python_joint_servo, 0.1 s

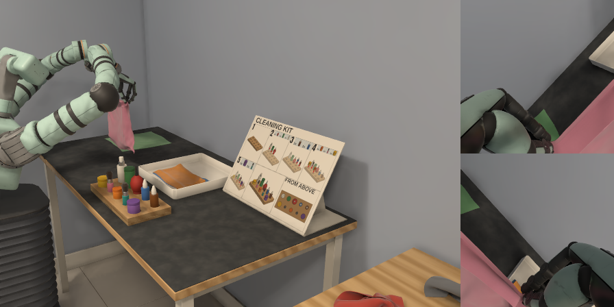R joints 132 61 -68 100 127 -118 108, 547 -95 1099, 0 -1 -100, 100 0 0, 0, tips 11 32 104, 19 38 104, 3 41 105. L joints 133 60 -69 100 127 -118 109, 546 93 1099, 0 0 -100, -100 -1 0, 0, tips 11 -29 104, 15 -38 104, 4 -39 104. Torso joints 109. Base. Camera -130 -1726 1461, 55 77 -32, 82 -58 0
right.servo_j([2.302, 1.066, -1.182, 1.747, 2.214, -2.060, 1.884])
right.gripper.move(0.000)
right.move_thumb(0.011, 0.032, 0.104)
right.move_index(0.019, 0.038, 0.104)
right.move_middle(0.003, 0.041, 0.105)
left.servo_j([2.319, 1.052, -1.199, 1.740, 2.213, -2.053, 1.902])
left.gripper.move(0.000)
left.move_thumb(0.011, -0.029, 0.104)
left.move_index(0.015, -0.038, 0.104)
left.move_middle(0.004, -0.039, 0.104)
torso.move(0.109)
base.move(0.000, 0.000, 0.000)

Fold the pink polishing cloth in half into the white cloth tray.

right.servo_j([2.304, 1.064, -1.182, 1.746, 2.215, -2.060, 1.885])
right.move_thumb(0.014, 0.044, 0.100)
right.move_index(0.016, 0.030, 0.101)
right.move_middle(0.004, 0.037, 0.103)
left.servo_j([2.318, 1.054, -1.198, 1.741, 2.212, -2.052, 1.900])
left.move_thumb(0.014, -0.044, 0.100)
left.move_index(0.017, -0.029, 0.100)
left.move_middle(0.004, -0.037, 0.103)
base.move(-0.003, -0.053, -0.002)
